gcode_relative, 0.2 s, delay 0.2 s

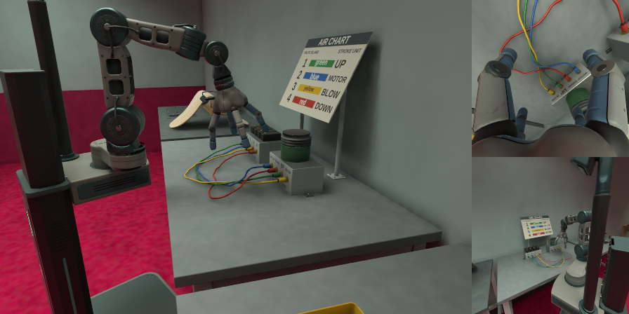R 354 -346 178, 23 -12 -97, 86 -44 26, 158, tips 0 -90 158, 88 0 158, 0 88 159, -88 0 158. Base. Camera -270 -1094 420, 60 74 -31, 77 -63 -1

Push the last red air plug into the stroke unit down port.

G91 G1 X-3.1 Y0.9 Z3.1 A0.0 B0.0 C0.0 S160.4
